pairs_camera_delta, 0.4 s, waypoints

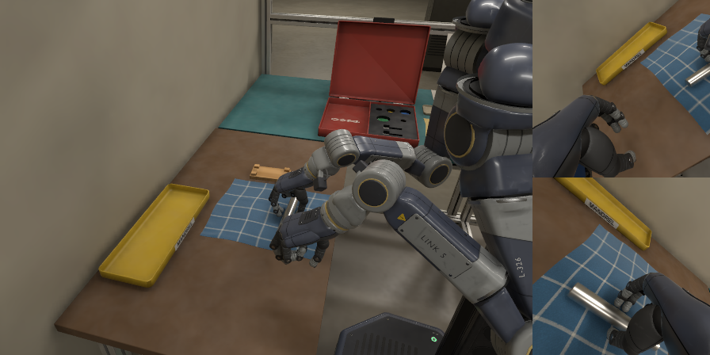R 59 92 988, 0 82 57, -96 -17 24, 32, tips 15 22 124, 23 70 126, 5 70 125, -10 42 57, -22 41 51. L 66 155 719, 0 82 57, 96 16 -24, 35, tips 15 -22 124, 24 -72 125, 7 -72 125, -10 -40 66, -21 -39 60. Base. Camera 1508, 0 -82 -57

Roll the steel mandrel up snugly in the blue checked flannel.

R: position x=+0 y=-2 z=-2 rotation rx=+0.0 ry=+0.1 rz=-0.1 grip=+3 thumb thumb_x=+0 thumb_y=-1 thumb_z=+0 index index_x=+1 index_y=+2 index_z=-1 middle middle_x=+1 middle_y=+2 middle_z=+0 ring ring_x=+0 ring_y=-2 ring_z=+8 little little_x=+1 little_y=-1 little_z=+5 | L: position x=+1 y=-1 z=+2 grip=-1 thumb thumb_x=+0 thumb_y=+0 thumb_z=+0 index index_x=+0 index_y=+0 index_z=+1 middle middle_x=+0 middle_y=+0 middle_z=+0 ring ring_x=+0 ring_y=+0 ring_z=+0 little little_x=+0 little_y=+0 little_z=+1 | base forward=+0 left=+0 turn_left=+0.0
